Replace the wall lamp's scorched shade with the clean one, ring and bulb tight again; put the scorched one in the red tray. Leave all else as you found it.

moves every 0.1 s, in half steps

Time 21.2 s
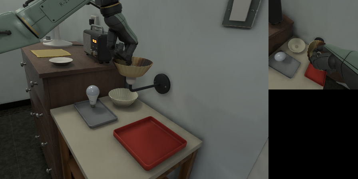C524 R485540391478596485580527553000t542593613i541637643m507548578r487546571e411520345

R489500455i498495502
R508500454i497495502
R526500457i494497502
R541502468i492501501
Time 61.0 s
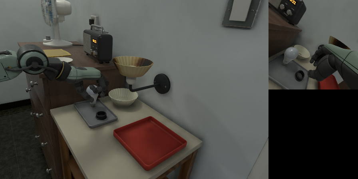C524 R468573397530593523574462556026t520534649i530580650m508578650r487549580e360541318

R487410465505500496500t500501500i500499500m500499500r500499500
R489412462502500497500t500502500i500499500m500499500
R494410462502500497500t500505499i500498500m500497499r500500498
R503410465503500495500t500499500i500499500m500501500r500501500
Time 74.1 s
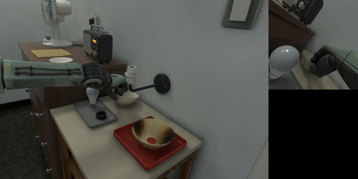C524 R487588428519593533545463581000t520547649i531566650m508564650r487548576e396530339

R496410500506514494500i498493497r500500497
R492400502506518494500t501513496i498492497m499491496r500500497
R490392506507520492500t501515495i498491497m499490495r500501497
R484392507507520492500t501517494i498490496m499490494r500501497
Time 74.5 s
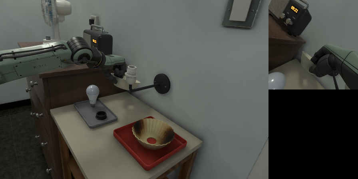C524 R486565428528590534554456572000t520547649i530566650m509564650r487549572e387534336

R480396507507520492500t501518493m499489494r500501497
R478396502508522491500r500501497
R478396490508524491500
R480400470508526491500r500501498
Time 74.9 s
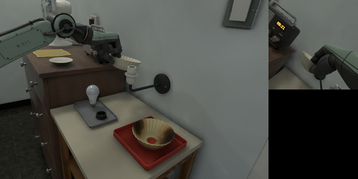C524 R482545428538586533561450561000t520547648i530566650m509564650r487550569e381536335

R483410449508526491500
R487428429508524491500
R490444412508524491500
R494456405507522492500
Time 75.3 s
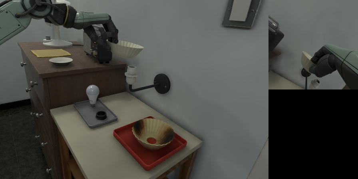C524 R479527413550581530567441545000t520547648i530566650m509563650r487551568e374538329

R497466404505522491500
R508488420505522491500
R522510444505522491500
R530524471504518493500
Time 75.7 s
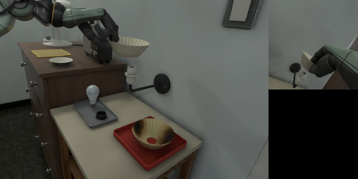C524 R482524394561576524570435529000t520547648i530566650m509563650r487551568e367540323

R527530492502512497500
R518522501501508498500
R509512500501504498500t501517494i499491497m498489494r500501500
hold
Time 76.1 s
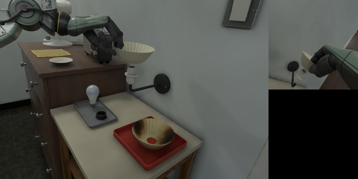C524 R486528394563575522570433525000t520547648i530566650m509563650r487551567e367540323

R500502500
hold
hold
R501518503494500499500
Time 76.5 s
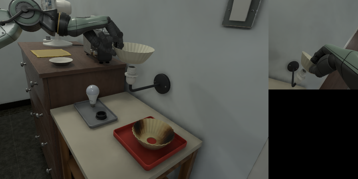C524 R486528394563575522570433525000t520547648i531566650m509563650r487552568e367540323

R502534505488500498500i498492497m498488493
R500532504493500496500
R499522502498500495500
R498516499500500496500
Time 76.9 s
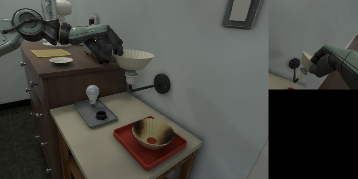C524 R486535395565574518568433528000t520547648i531566650m509563650r487552568e365540322

R498512499502500497500
R501510498
R504508500
R506504501
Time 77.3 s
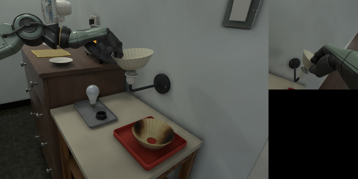C524 R487537395566573519567431528000t520547649i531566650m509563649r487552568e364540321

R505502503
R502506501
R500508500
R500512500
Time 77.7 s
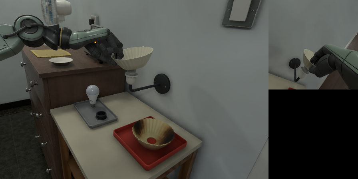C524 R487537395566573519567431528000t520546649i531565650m509563649r487552568e364540321

R500516500
R500520500
R503520499
R504518500
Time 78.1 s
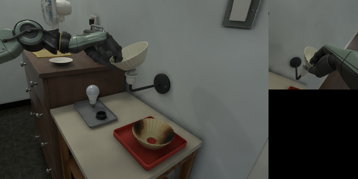C524 R486540395567572519567431527000t520545649i531565650m509562648r487552568e363540321

R506520501
Rt501521493i499494498m498490495
hold
hold
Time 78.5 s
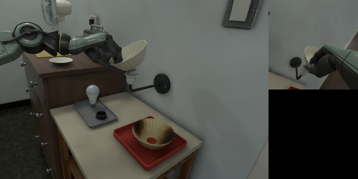C524 R486541395567571520566430527000t519544649i531565650m507562648r487552568e363540320

hold
R507496499
R509476500
R508456502
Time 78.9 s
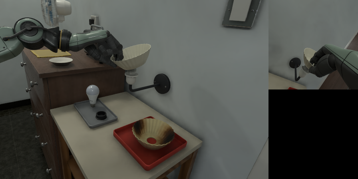C524 R487537395566572519567431528000t519546649i531565650m507563649r487552568e364540321

R502444501498500503500
R498454499498500508500
R498470499498500508500t501518493i498492496
R500486500497500505500
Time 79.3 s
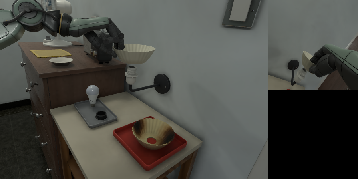C524 R487529395563576518570435529000t520547649i531566650m507563649r487552568e368540324

R500496500499500502500
hold
R500500500
hold
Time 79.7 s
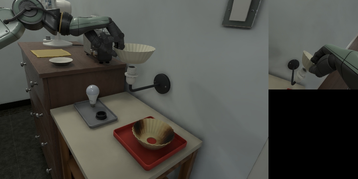C524 R487529395562576518571435529000t520547648i531566650m507563649r487552568e368540324

hold
hold
hold
hold
R499512502499500506500
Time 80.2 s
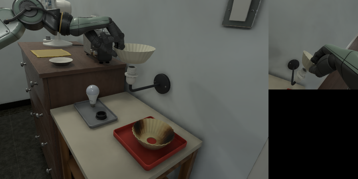C524 R487529395562576518571435529000t520547648i531566650m507563649r487552568e368540324

R498524503499500511500
R496524503
R497520501500500500500
R497516498500500496500t500517494
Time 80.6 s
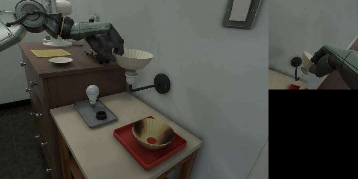C524 R486534395559579517574439529000t520547648i531566650m507563649r487552568e368540324

R498512499
R500508500502500497500
R503506502501500498500
R505504503
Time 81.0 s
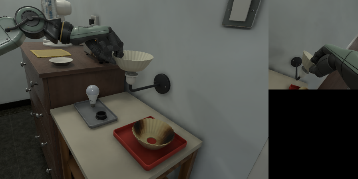C524 R486536395561577517572437529000t519547649i531566650m507563649r487552568e367540323

R506502501
R503504499
R500506500
R498510499
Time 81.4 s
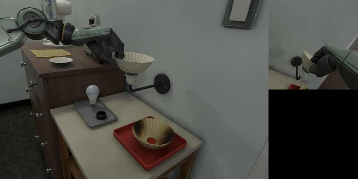C524 R487537396561578517572437529000t519547649i531566650m507563649r487552568e367540323

R498514499
R498516499
R500516500
R502518501
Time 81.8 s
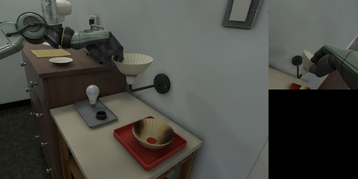C524 R486540395561577517572437529000t519547649i531566649m507563649r487552568e366540323

R505518503
hold
Ri499494498
hold
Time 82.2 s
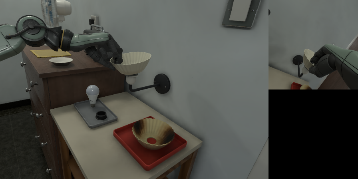C524 R486541396561577518572437529000t519545649i530564649m507561648r487552568e365540322

hold
R502494501
R497484501t500520493
R497482501
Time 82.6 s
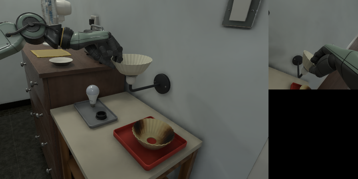C524 R486540396561578517572437529000t519546649i531565649m507562649r487552568e366540322

R497484501
R498496499
R498510499
R498518499
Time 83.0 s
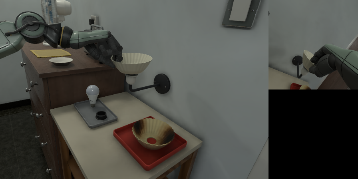C524 R486540396561578517572437529000t519546649i531566649m507562649r487552568e366540322

R498520499
R500514500
hold
hold
Rt500514495i499495498m500492496
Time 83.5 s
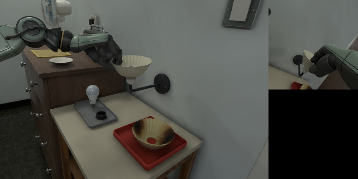C524 R486542396561577517572437529000t519546649i531566649m507562649r487552568e365540322

Rt500505499i500498500m500497499
Rt500499500i500501500m500501500
hold
Ri500501500m500501500
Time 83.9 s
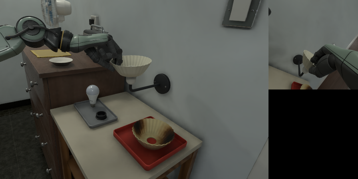C524 R485542396561577517572437529002t519544649i531567650m507564649r487552568e365540322

Rt500500499i500501500m500501500
Rt500497500i500503500m500503500
Rt500493500i500508500m500509500r500499503
Rt500491500i500510500m500513500r500499506
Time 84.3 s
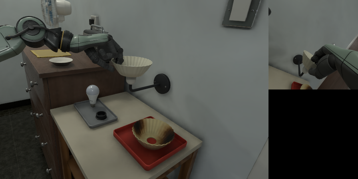C524 R485542396561577517572437529013t519539649i531573650m507570649r487551569e365540322

Ri500508500r500499506
Ri500504500m501505500r500499506
Ri500501500r500498505
R497498498i500499500r500498505
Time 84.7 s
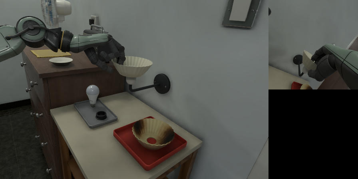C524 R485542396561577517572437529024t519535649i531578650m508578649r487549577e365540322

R484482496
R470464492499500502500
R456448489496496507500
R445442487494492515500t500498500i500502500m500502500
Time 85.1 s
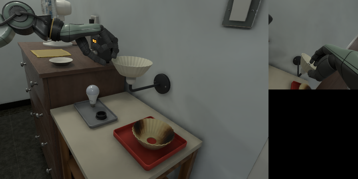C524 R478534393558580517574440532024t519534649i531577650m508578649r487548579e363540320

R444468489490488522500t500494500i500506500m500506500
R448506494488486525500t500491500i500509500m500509500
R459548500488486525500t500490500i500510500m500510500
R469580506488488525500t500489500i500510500m500510500
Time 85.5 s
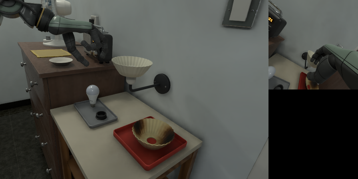C524 R466539392541590515579457544045t519524649i531588650m508589649r487548579e362541320

R482598511488488525500i500507500
R496600516489488524500
R507598520490488522500
R515598522490488522500
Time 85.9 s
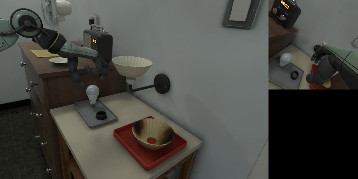C524 R465561396523597509581475554056t519518649i531593650m508594649r487548579e364540321

R521596523491488525500
R526594524492488523500
R527588525491490520500
R528580523492490518500
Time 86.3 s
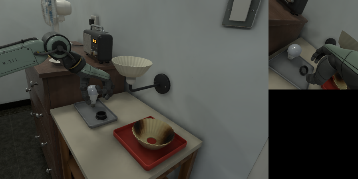C524 R469580401508600504579492561056t519518649i531593650m508594649r487548579e374539328

R522558517493492512500
R515536511496496507500
R508516507498498503500
R503506502
